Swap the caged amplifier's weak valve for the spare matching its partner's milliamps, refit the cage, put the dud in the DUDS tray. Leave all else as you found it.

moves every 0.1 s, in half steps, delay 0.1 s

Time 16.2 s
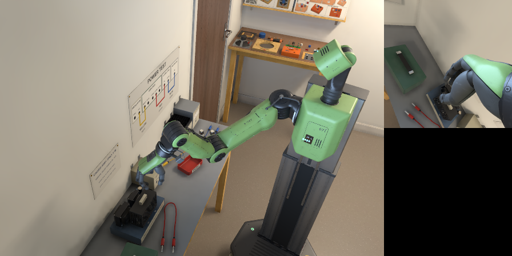C539 R471733453512599501401512489032t515524624i524571625m506570625r490540566e528730499

R472592581505536505500
R473592583505536507500
R473590583504536510500
R476586579502534510500
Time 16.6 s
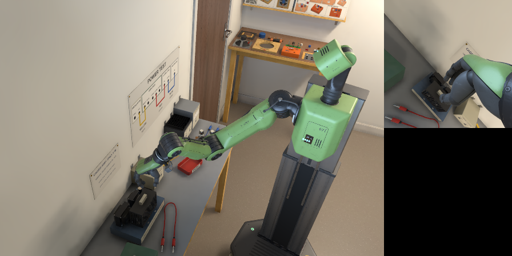C539 R465752470508600503402507516032t515524624i524571625m506570625r490540566e529741515

R477580574502532512500
R483564561502524510500
R489546546501518508500
R494522525
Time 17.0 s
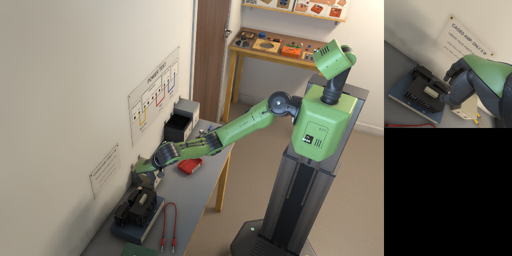C539 R460768485501600502407500536032t515524624i524571625m506570625r490540566e531746527

hold
R500500500500500502500
hold
R500500500500500500500
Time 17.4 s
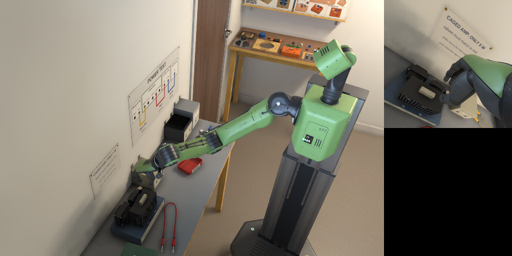C539 R460770487499600502408498538032t515524624i524571625m506570625r490540566e531747528

hold
R500502498
R496518490498498498500
R493540483496496499500
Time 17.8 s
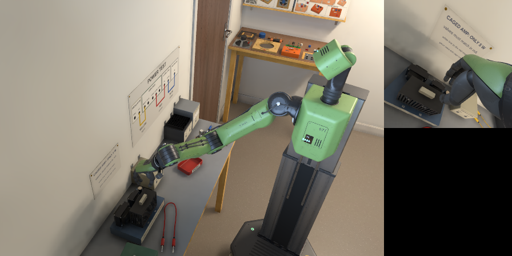C539 R460770486499600502408499538032t515524624i524571625m506570625r490540566e531747527

R490558477496494499500
R491566479496492499500
R494558485496494499500
R499546494
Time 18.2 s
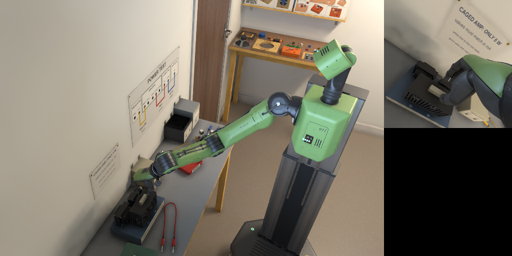C539 R458782482501600499406501534032t515524624i524571625m506570625r490540566e534750525

R500534500498498500500
R500526500
R500514500
hold
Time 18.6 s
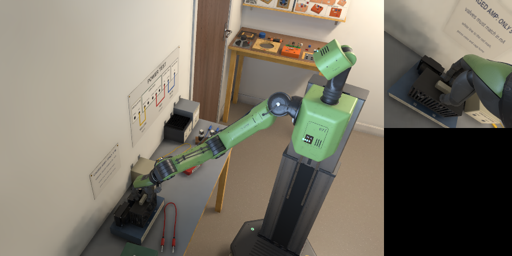C539 R457789482501600498405502533032t515524624i524571625m506570625r490540566e535751525

hold
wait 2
R500500500
Rt500505500i500495500m500495500
hold
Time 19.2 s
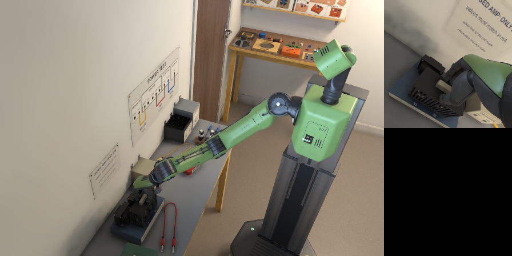C539 R457789482501600498405502533030t515525624i524569625m506569625r490540566e535751525

Rt500505500i500495500m500495500
Rt500505500i500495500m500495500
Rt500504500i500495500m500495500
Rt500504500i500495500m500495500
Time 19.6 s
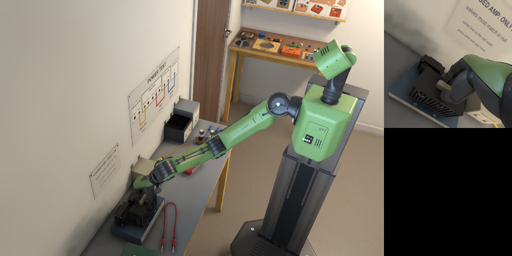C539 R457789482501600498405502533016t515531625i524562625m506562626r490540566e535751525

Rt500505500i500495500m500495500
Rt500505500i500497500m500494500
Rt500508498i499496499m500496498r500500499
Rt502525489i498488495m499488493r500500497
Rt505539478i496480490m499481488
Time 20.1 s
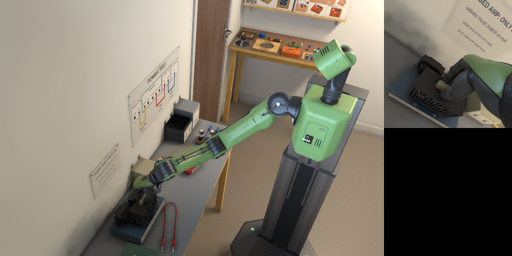C539 R457789482501600498405502533010t515534625i524560626m506559626r490540566e535751525

Rt506542474i496478489m499479487r500500497
R502496500t506542475i496477490m500478488r500500497
R502492502i498477490r500500497
R500486500r500500497
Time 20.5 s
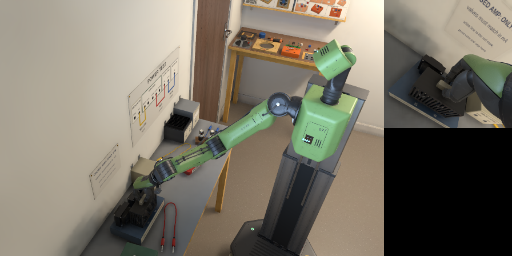C539 R457789482501600498405502532008t515536624i524559625m506558625r490540562e535751525

R500482498500502500500m498478487r500501497
R502476498
R502470498r500501498
R504476499
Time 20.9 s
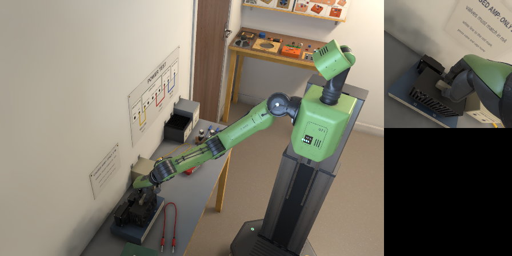C539 R457787482501600498406502533008t516536624i523558625m507558625r490541558e534750525

R502486500500502500500r500501498
R500490500
hold
hold
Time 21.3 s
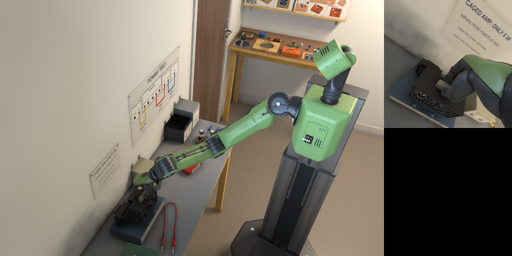C539 R457784482501600498406501534008t516536624i523559625m507558625r490542556e534750525

hold
hold
R500480498t504536481i497481492m498482490r500501499
R500454498502502500500t502529487i498485494m498485492
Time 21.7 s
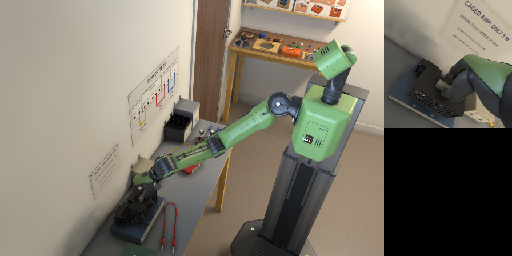C539 R458783482501600498406502534008t516536624i523559625m507558625r490542556e534749525

R504426499500502502500t502523490i499488495m500488494
R516416501501502504500t501519493i500489496m503491496
R549436504503500504500t500517494i500490497m501492496
R582464507506498501500t500515495i500491497
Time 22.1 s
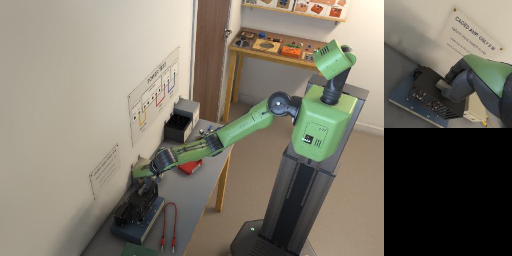C539 R460769482499600499407499536009t515535624i523559625m506558626r490543555e532747526

R601490508508492501500t500514495i499493497m499492496
R605502510507484505500i499494498
R607516510505476507500t500513496i499495498m499493497
R605524512503474508500
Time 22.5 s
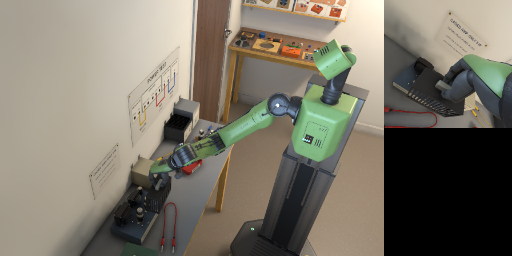C539 R480767484495600503404494527009t515534624i524559625m506558626r490543555e538755536

R601534514501478504500t500512496
R594546518500484498500t501512496m500494497
R578564520501490492500i499495499
R560580519500494490500
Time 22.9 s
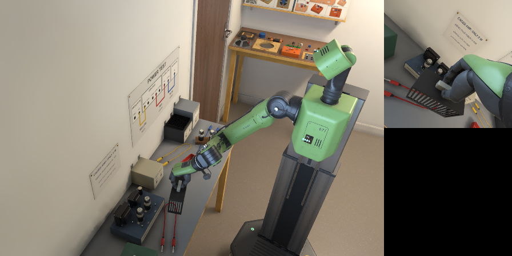C539 R500775488492600503401492513010t515534624i524558625m506559626r490543555e548761549

R537592514498494490500
R516592512497494492500
R505580507497494494500
R503560504497494496500
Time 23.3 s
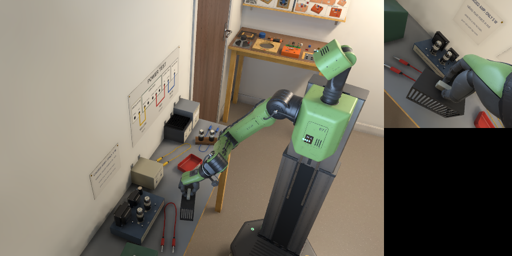C539 R507794491499600502400498509010t515534624i524559626m507559626r490543555e557765557

R500542502498496498500
R500530500498496498500
R500514500
hold
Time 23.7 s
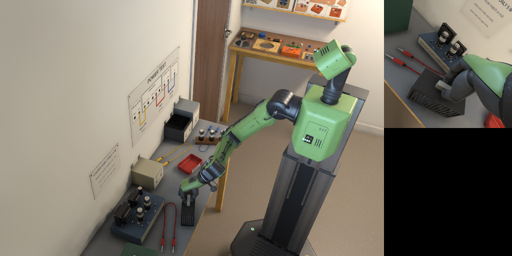C539 R507802491500600500400500505010t515534624i524558626m506559625r490543555e559766559

R500502500
hold
Rt501509498i499496499m499495498
Rt500503499i500499499m500498499
Rt500499500i500501500m500501500
Rt500498500i500503500m500502500
Rt500497500i500504500m500504500
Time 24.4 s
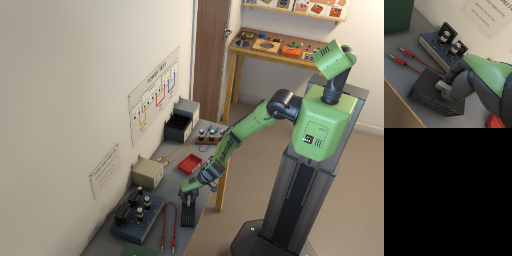C539 R507802491500600500400500505012t515532624i524559625m506559625r490543555e559766559

Rt500496500i500504500m500505500
Rt500488500i500512500m500512500r500498505
Rm500511500r500497506
Rm500507500r500497507
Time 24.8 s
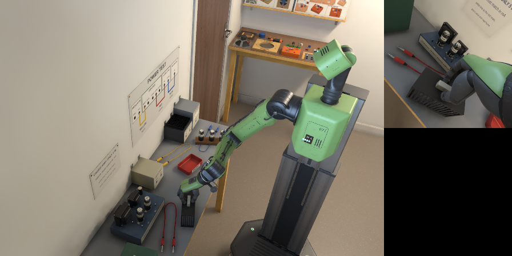C539 R507802491500600500400500505030t515524625i524568625m506569625r490542558e560766559

Rt500498500r500499506
hold
hold
R500496500r500500501
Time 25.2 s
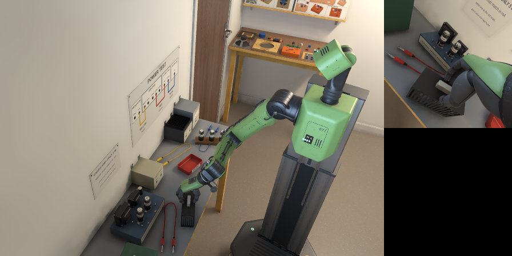C539 R507802491500600500400500505039t515520624i524573625m506573625r490540565e560766559

R500480500500502502500
R498460500503502504500
R484442499503506508500
R464432500506510509500
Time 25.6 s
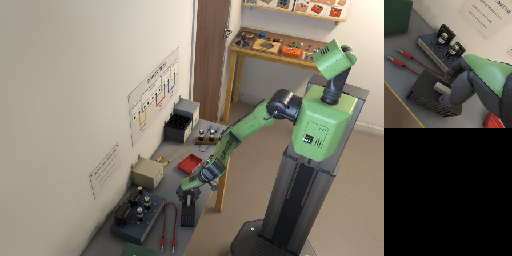C539 R507797492498600501400498507039t515520624i524573625m506573625r490540566e556764558

R431446501507518507500
R402466505507526505500
R387480506505528503500
R386480506502528502500
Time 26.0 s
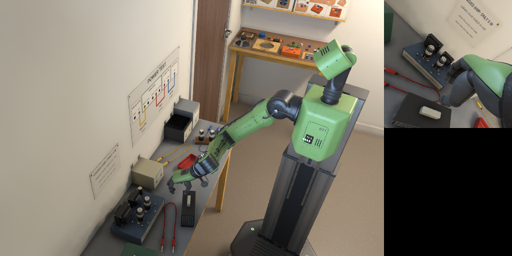C539 R490787492494600506403493521039t515520624i524573625m506573625r490540566e546759548

R392480507500526500500
R400482510498524498500
R418486509498518498500
R440488507498512500500
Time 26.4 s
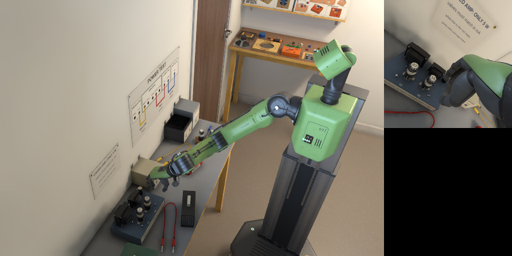C539 R468783493497600506408495539039t515520624i524573625m506573625r490540566e537753537

R468492505498506500500
hold
hold
hold
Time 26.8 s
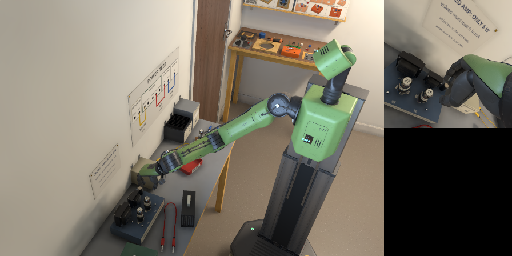C539 R462782494498600505410496543039t515520624i524573625m506573625r490540566e535751535

R496520490498498500500
R491540481494494499500
R492560477493490497500
R495568481495488497500
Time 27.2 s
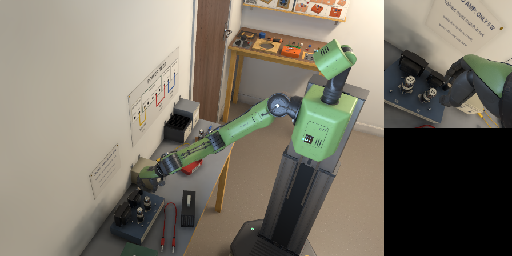C539 R461787492498600503408497540039t515520624i524573625m506573625r490540566e536753533

R496562490
R498546498498496498500
R500534500498496500500
R502526500
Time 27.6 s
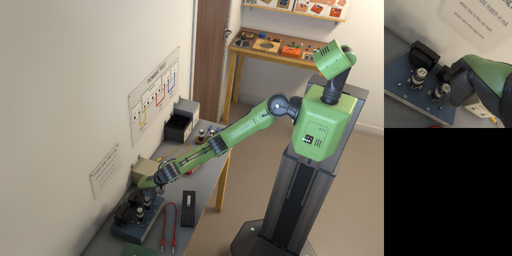C539 R461799490500600501406500535039t515520624i524573625m506573625r490540566e539755532

R502514500
hold
R500500500500500500500
hold
Rt500505500i499495500m500496500
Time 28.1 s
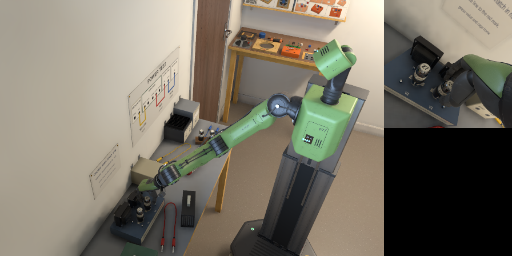C539 R461802490500600500406500534039t515520624i524573625m506573625r490540566e539756532

Rt500506500m500495500
Ri500495500m500495500
Rt500505500i500495500m500495500
Rt500504500i500495500m500495500
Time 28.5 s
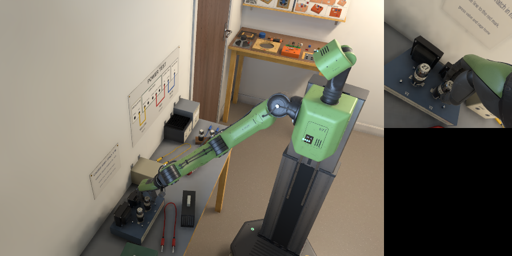C539 R461802490500600500406500534026t515526625i524567626m506567625r490540566e539756532

Rt500505500i500499500m500495500
Rt501508498i499495499m500496499
Rt503523492i498488496m499490495r500501498
Rt503530488i498484494m499486493r500500497
Ri498485495r500500497
R500498498t504529489i498484495m500486494r500500497
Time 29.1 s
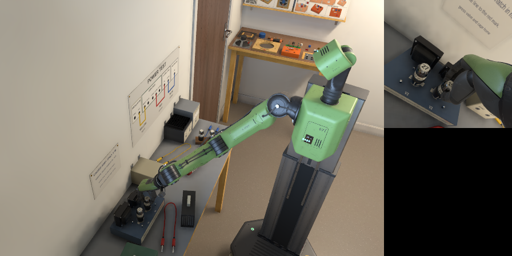C539 R461802490500600500406500534021t514529624i524565625m506564625r490540563e539756532

R500494498r500500497
R500490498500502500500r500500497
R500486498t504533486i497482494m499484493r500501497
R500480498500502502500t505537484i497480493m499482492r500501497
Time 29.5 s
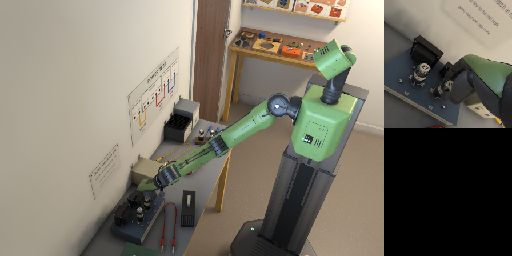C539 R461802490501600500406501535021t515529624i524565625m506564625r490540560e539756532

R500476498500502502500t506540480i497478491m499481490
R504482499t505537483i497479492m500483492r500501498
R500488500500502500500t504529488i497483494m500487494
R498490500t503528489r500501499
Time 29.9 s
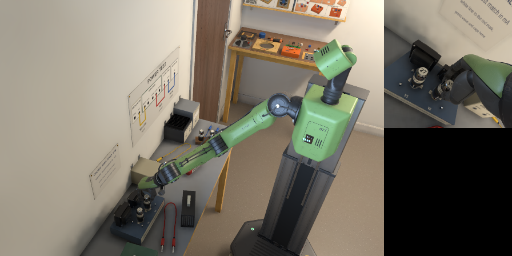C539 R461798489500600500407500536019t515530624i525565626m506563625r490542556e538755532

R500492500500502500500r500501499
Rt504528489
hold
hold
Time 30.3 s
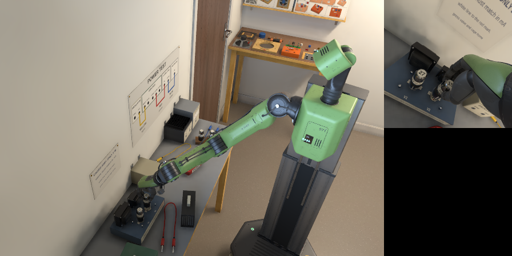C539 R461797490500600500407500537020t514530624i525565626m506563625r490543555e538754532

R511486506500506502500t504525491i496485495m500489496
R527472516501512504500t503519494i497488496m500492497
R554474532503518506500t502514496i497490497m500494498
R576488547505522503500t502512496i498491497m501495498
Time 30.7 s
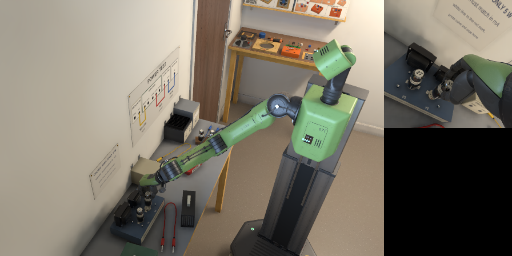C539 R464793492498600500409498542020t515529624i525565626m506563625r490543555e539755538

R590498557507522503500t501512497i498491498m501496499
R592502558505518505500t501511497i498492498
R591500565506512509500t501510498m500497499
R586496570508506511500t501509498i498493498
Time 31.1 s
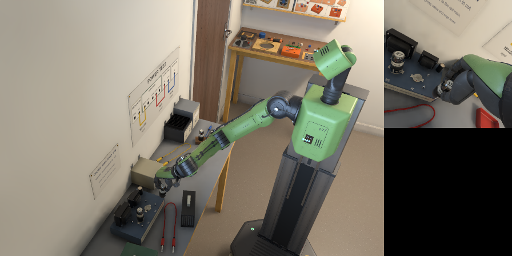C539 R483792504493600504417492554021t515528624i524565626m506563625r490543555e545757554

R582498572510498511500m500498499
R584502568509490509500t501508498i499494498r500500501
R589514553506478501500m500499499
R593528538501470496500t501507499
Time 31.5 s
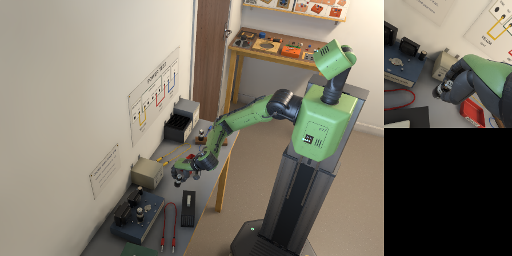C539 R500792518485598510415482550022t515528624i524565626m506564625r490543556e551750575

R576552533498468490500r500500501
R552570532498472486500
R524570525494480489500i499495499r500499502
R508558513493486491500
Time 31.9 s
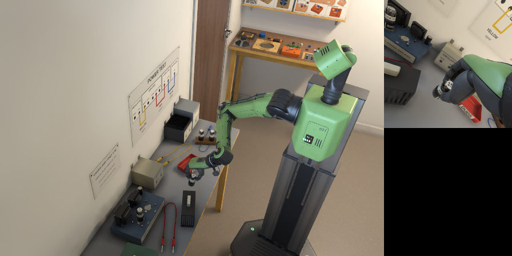C539 R514803526491599506406489531022t515527625i524565625m506564625r490543557e556742588

R501546504493492493500
R501536504495496495500
R504524514497498496500t500506499
R508514525500498498500t500505499m500499500r500500501
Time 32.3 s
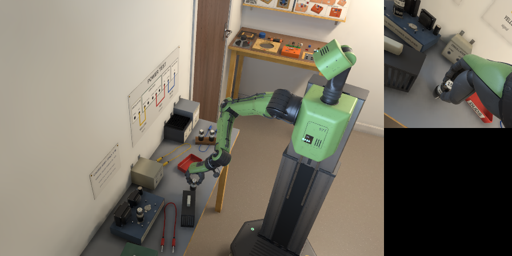C539 R515812527495600501404495526022t515528625i524566626m506564625r490542558e558742590

R509510531500496498500i499495499
R507512533
R507516533500500498500t501507498
R507520531499500496500
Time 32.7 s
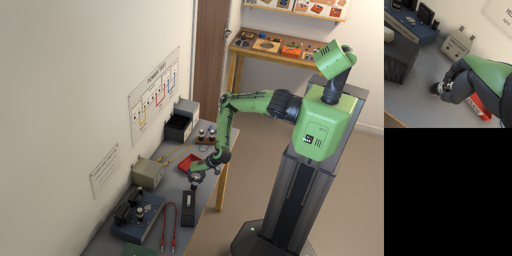C539 R516815534496600500403496524023t514527625i524566626m506564625r490542559e556735594

R508526525499502496500
R507532519499504494500
R504534515501504494500
R502532510501504496500
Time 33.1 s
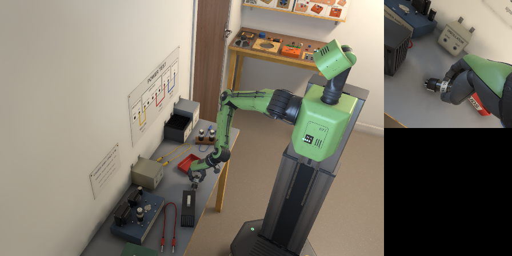C539 R518820539499600500404499526024t514527624i524566626m506565626r490542559e559736595

R501520504
hold
hold
Rt501505499i500496499
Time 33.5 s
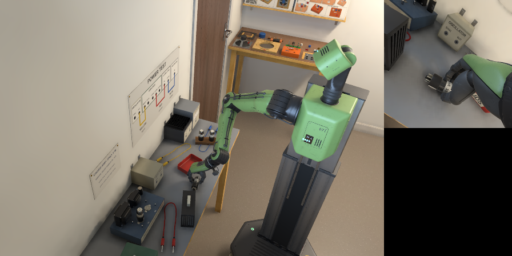C539 R518824540501600500404501528023t514527624i524565626m506565626r490542559e561738595

Rt500502500i500499500m500499500
Rt500499500i500501500m500501500
Rt500498500i500502500m500502500
Rt500497500i500504500m500504500
R502500500t500496500i500505500m500505500
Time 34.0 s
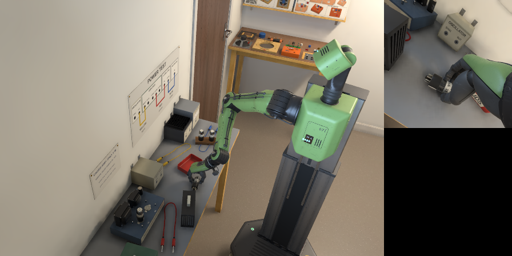C539 R518824540501600500404501528027t514525625i524567626m506567626r490542559e561738595

Rt501495500i500506500m500506500r500499503
Rt501497500r500499505
Rr500499505
hold
